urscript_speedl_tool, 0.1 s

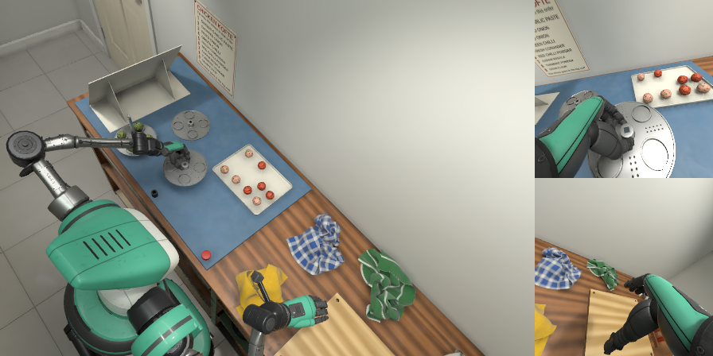R 237 1050 202, 23 97 6, 93 -24 28, 96, tips 15 -12 123, 21 106 124, 4 106 125, -13 107 122, -28 104 102. L -168 1236 781, 36 90 -22, -54 1 -84, 11, tips 15 -28 124, 15 -64 125, 6 -44 65, -10 -41 58, -21 -41 52. Base. Camera 1354, 11 85 51, 99 -13 0

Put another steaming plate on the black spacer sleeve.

speedl(in_tool([0.000, 0.000, 0.000, 0.00, 0.00, 0.00]), a=5) # right
rq_move(0) # right
set_thumb([0.000, 0.000, 0.000]) # right
set_index([0.000, 0.000, 0.000]) # right
set_middle([0.000, 0.000, 0.000]) # right
set_ring([0.000, 0.000, 0.000]) # right
set_little([0.000, 0.000, 0.000]) # right
speedl(in_tool([-0.154, -0.095, -0.211, 0.14, -0.01, -0.25]), a=5) # left
rq_move(255) # left
set_thumb([0.000, 0.000, 0.000]) # left
set_index([0.000, 0.000, 0.000]) # left
set_middle([0.001, -0.010, -0.015]) # left
set_ring([-0.010, -0.007, -0.016]) # left
set_little([0.000, 0.000, 0.000]) # left
set_base([0.000, 0.000, 0.00])
